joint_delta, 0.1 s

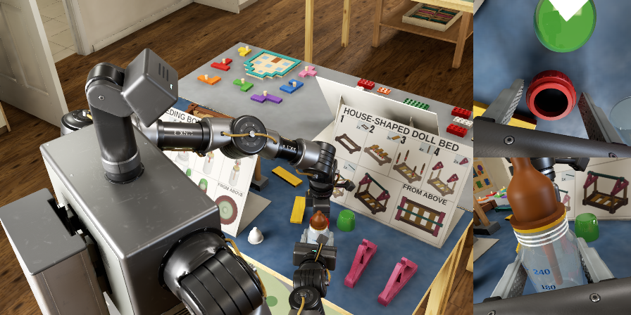R joints 12 8 -40 83 -5 -9 -167, 566 21 72, 74 65 -19, 66 -75 0, 59. L joints 75 -10 -142 27 -48 33 -73, 642 96 18, 0 0 -100, -65 -76 0, 72. Torso joints 794. Base. Camera -191 -753 1197, 43 66 -61, 81 -58 -6

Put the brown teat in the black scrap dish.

R500500500500500499499486 L549552599613454406488500 B500500500
